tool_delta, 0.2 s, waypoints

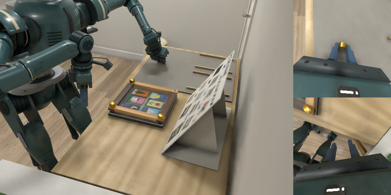R -177 566 925, 1 100 -1, 28 -1 -96, 37. L 129 680 1567, 34 76 55, 85 0 -53, 24. Base. Camera 1504, 4 51 86, 100 -7 0

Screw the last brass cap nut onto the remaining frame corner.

R500500500 L503500497500496500477 B500500500
